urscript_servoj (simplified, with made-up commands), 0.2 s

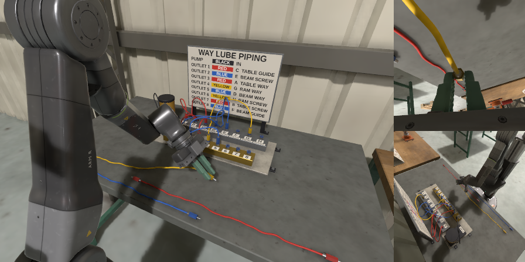R joints -14 30 110 -50 62 -30, 470 -99 888, 2 -69 -72, 97 -16 18, 13. Torso joints 350. Base. Camera 27 -307 1356, 74 42 -53, 49 -87 0
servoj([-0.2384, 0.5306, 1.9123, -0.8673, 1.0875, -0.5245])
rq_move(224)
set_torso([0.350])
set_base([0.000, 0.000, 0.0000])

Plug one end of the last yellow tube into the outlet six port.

servoj([-0.2052, 0.4938, 1.8418, -0.7622, 1.0773, -0.5362])
rq_move(254)
